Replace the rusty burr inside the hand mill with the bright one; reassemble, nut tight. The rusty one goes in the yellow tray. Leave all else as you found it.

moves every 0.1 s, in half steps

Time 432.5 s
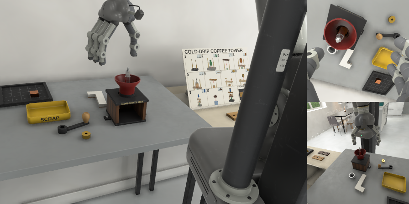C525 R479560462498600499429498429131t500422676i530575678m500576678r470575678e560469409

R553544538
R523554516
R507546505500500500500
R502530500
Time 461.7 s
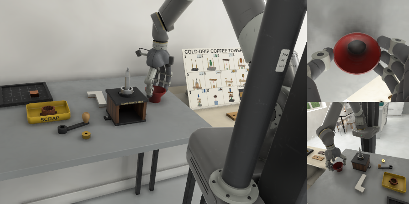C525 R515608510500600502543498590085t500444676i530542678m500551678r470544678e546486432

R500484500t500515499
R500472500
R500462500
R500464500
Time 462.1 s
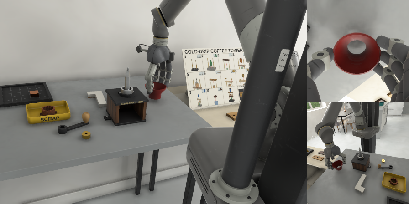C525 R515603510500600502543498590084t500444676i530541678m500551678r470543678e547484430

R500474500
R500488500500502498500
hold
R502500500500500500500
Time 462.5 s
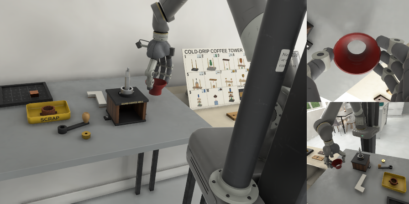C525 R515599510501600502544498590084t500444676i530541678m500551678r470543678e547483428

hold
R500496500
R497488496
R494474491
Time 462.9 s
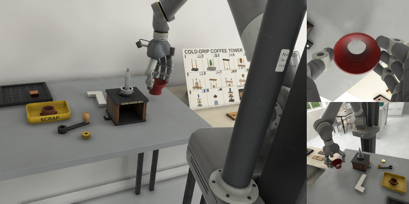C525 R515598509501600502544498590084t500444676i530541678m500551678r470543678e548482428

R486452478
R476434464
R467422449
R462416442500500500500
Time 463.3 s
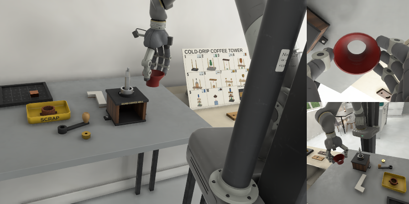C525 R510585502501600502544498590084t500444676i530541678m500551678r470543678e550477419

R459416438
R457418436
R456420432498500502500
R454422431
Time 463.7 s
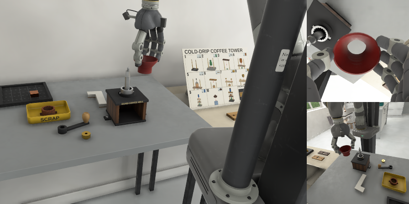C525 R500567488499600503544498590084t500444676i530541678m500551678r470543678e554470407

R453428427500500500500
R449440426
R454478433
R462520446
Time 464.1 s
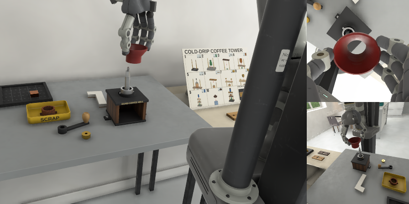C525 R490555472499600503544497590084t500444676i530541678m500551678r470543678e556467399

R479556469
R492576491
R500578500
R502568502
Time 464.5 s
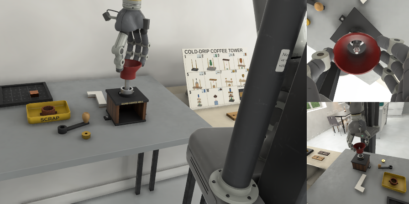C525 R487570469500600502544498590084t500444676i530541678m500551678r470543678e553469401

R502548500500500502500
R500528500
R502512500
hold
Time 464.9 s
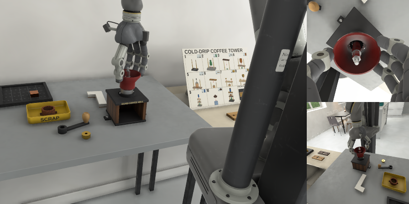C525 R487578469499600503544498590084t500444676i530541678m500551678r470543678e552469402

hold
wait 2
R500502500
R498506500
R498508498
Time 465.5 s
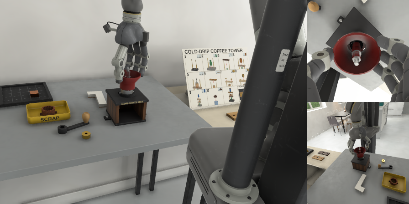C525 R487578469499600503544498590084t500444676i530541678m500551678r470543678e551470402

R500508498
R502510500
R502512502
R500514500
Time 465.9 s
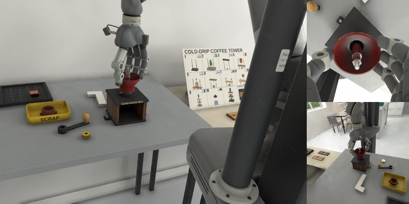C525 R487581469499600503544498590084t500444676i530541678m500551678r470543678e551470403

R500512500
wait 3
Rt500512499i500497499m500488499r500495499
R500498500t500504500i500499500m500496500r500498500
Rt500499500i500501500m500501500r500501500
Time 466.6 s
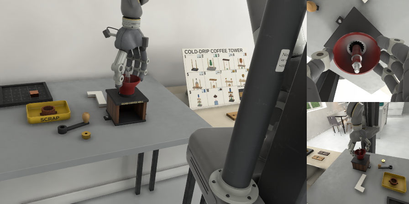C525 R487582469499600503544498590085t500443676i530541678m500551678r470543678e550470403

R500496500t500498500i500502500m500502500r500502500
R500486500t500497500i500504500m500503500r500504500
R500470500t500496500i500505500m500504500r500505500
R502442500t500489500i500520500m500511500r500518500
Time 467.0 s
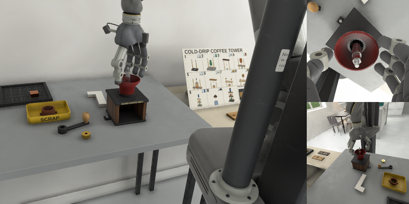C525 R487578469499600503544498590093t500439676i530546678m500555679r470549678e551470402

R497420496t500482500i500527500m500519500r500524500
R482410487500502500500t500476500i500525500m500524500r500528500
R463414474498506500500t500479501i500526500m500521500r500522500
R438442456498508498500
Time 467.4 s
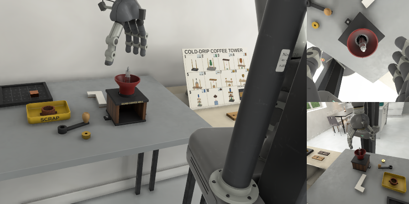C525 R481559465498600503547499588146t500414677i530582679m500583679r470581679e555468399

R417478441498510498500t500494499i500511499m500508499r500509499
R408514437498514498500
R412538438498516500500
R422556444500518500500e444522495
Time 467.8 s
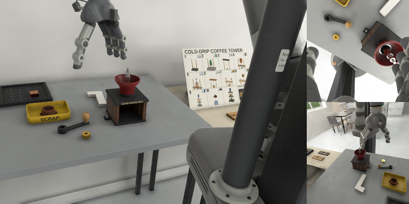C525 R462563451500600501556499583152t500411676i530587678m500588678r470587678e546471399

R428570449498518500500r500501500
R438586456498518500500
R452596466498516502500
R465602475500514502500
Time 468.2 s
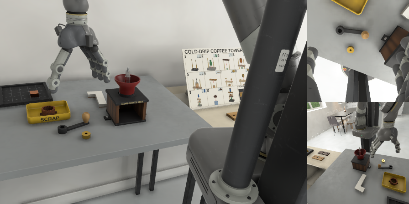C525 R450582442500600500566500575152t500410676i530588678m500588678r470588678e533477399

R475602482500512502500
R484592491498508502500
R495574495498504502500
R500550498500502502500
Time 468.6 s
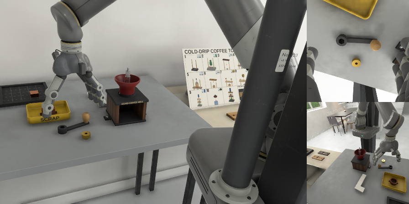C525 R447601440501600500571500571152t500410676i530588678m500588678r470588678e524483401

R500530500500502502500
R502514500
hold
hold
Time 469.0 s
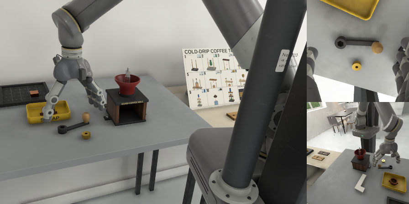C525 R447603440500600500571501570152t500410676i530588678m500588678r470588678e523484402

hold
R498512500t500505500i500496500m500496500r500496500
R498528500t500512500i500488500m500488500r500488500
R500546500t500512500i500488500m500488500r500488500
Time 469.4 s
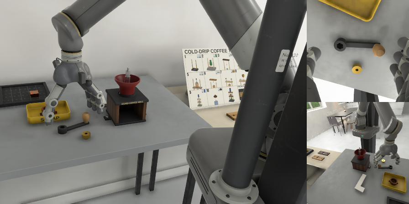C525 R446607440500600500571500570137t500418676i530579679m500579678r470579678e522485402

R500556502t500509500i500489500m500489500r500489500
R500546502t500507500i500489500m500489500r500489500
R500528500t500505500i500489500m500489500r500489500
R500512500t500506500i500490500m500490500r500490500
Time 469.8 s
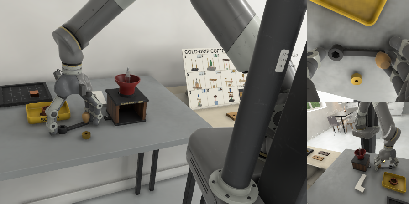C525 R446616440500600499571500570116t500427676i530565678m500565678r470565678e518489404

Rt500507500i500496500m500496500r500496500
Rt500508500i500497500m500501500r500497500
Rt500501500i500499500m500498500
Rt500511501i500492500m500491500r500492500
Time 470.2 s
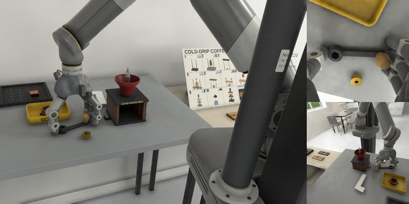C525 R446616440500600500571500570109t500431677i530561678m500563678r470561678e518489404

Rt500525500i500485500m500483500r500485500
Rt500534498i500482499m500480499r500482499
R502498500t500525499i500490500m500481500r500490500
R500492500t500521498i500492499m500474500r500492499
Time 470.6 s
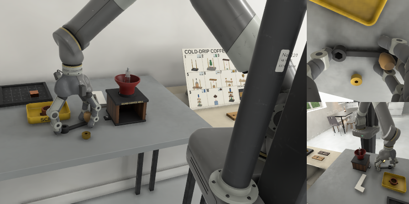C525 R446616440500600500571501570104t500441677i530545678m500568677r470544678e518489404

R500484500t500512499i500499500m500475501r500499500
R500470500t500505499i500503500m500479501r500503500
R500460500t500502500i500506501m500481501r500506501
R500464500t500502500i500506500m500483501r500506500
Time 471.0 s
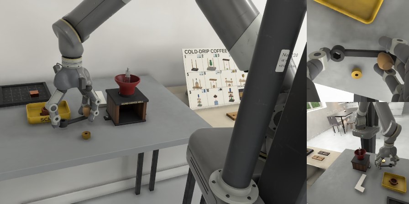C525 R446610440499600500571501570105t500436676i530547678m500565678r470547678e520487403

R502476500t500502500i500505500m500485501r500505500
R500488500t500503500i500504500m500487500
Rt500503500r500503500
Ri500502500m500490500
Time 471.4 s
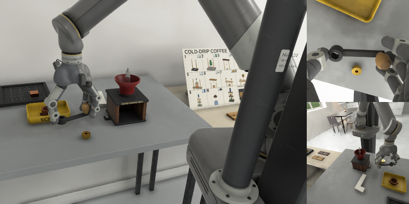C525 R446608440500600500571501570106t500433675i530551678m500562678r470551678e521486402

hold
R500496500t500504501r500501500
R500484500i500501500
R502466500r500501500
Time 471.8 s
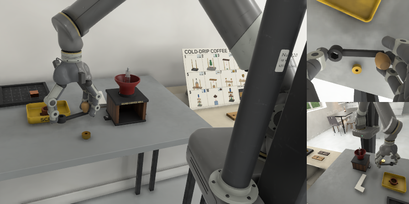C525 R446605440500600500571501570106t500432676i530552678m500562678r470552678e522486402

R507436503502504500500t500504500
R511410506502506500500m500492500
R518394511500508498500
R530388519500512498500
